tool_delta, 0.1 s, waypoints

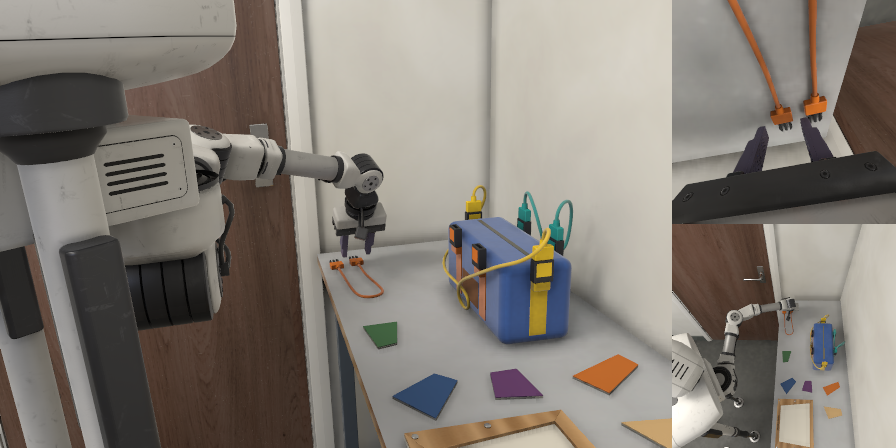R 19 428 1250, -10 89 45, -98 0 -22, 46. Base. Camera 467, -2 28 96, 100 6 0

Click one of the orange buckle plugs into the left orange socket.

R509500516501500500500 B500500500
